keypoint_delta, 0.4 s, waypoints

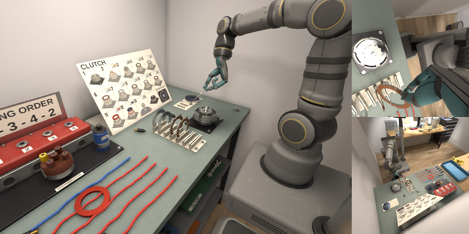R 127 250 642, -71 70 -13, 67 59 -45, 0, tips 13 33 104, 14 43 105, 6 38 53. Base. Camera 452, 2 51 86, 100 -3 0

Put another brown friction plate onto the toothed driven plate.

R584592541450410530437423539t502507497i501494498m500499501 B500500500
